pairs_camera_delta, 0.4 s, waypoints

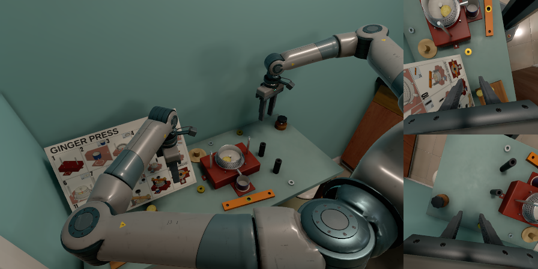R 303 -91 1099, 5 73 68, -80 44 -42, 50. L -101 145 857, 5 73 68, 32 63 -70, 49. Base. Camera 841, -4 -73 -68

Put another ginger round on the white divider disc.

R: position x=+0 y=+0 z=+0 | L: position x=-105 y=+120 z=+23 rotation rx=+1.2 ry=+16.9 rz=+16.3 | base forward=+0 left=+0 turn_left=+0.0
